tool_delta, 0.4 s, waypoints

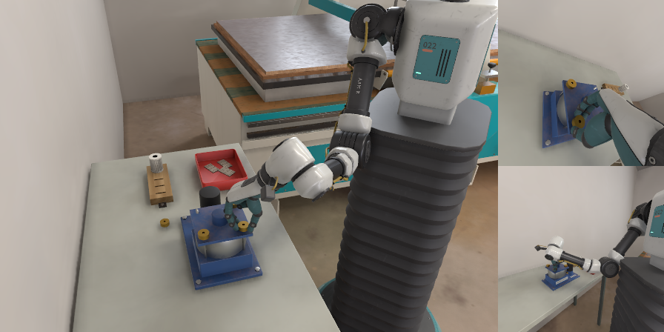R -17 613 717, 1 100 -1, -94 1 34, 17, tips 17 30 124, 24 62 125, 6 62 125, -10 43 56, -22 42 51. Base. Camera 754, 0 53 85, 100 1 0

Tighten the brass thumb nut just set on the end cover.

R499500500499500505506t500496500i500504500m501504500r500500500l501500500 B500500500
